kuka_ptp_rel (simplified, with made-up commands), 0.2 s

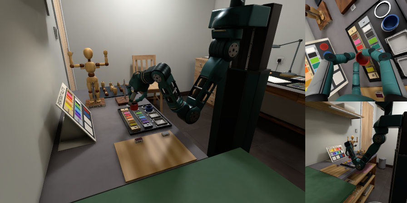R joints 6 25 126 -61 -95 -154, 466 -211 918, 15 -51 -85, -25 81 -53, 28, tips 0 -12 147, 23 13 153, -24 14 153. Torso joints 522. Base. Camera 795 501 1215, -50 -78 -37, -84 54 -1

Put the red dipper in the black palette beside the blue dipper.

PTP_REL {A1 4.53, A2 -2.28, A3 2.90, A4 -1.72, A5 -0.80, A6 0.08}
GRIP(13.1)
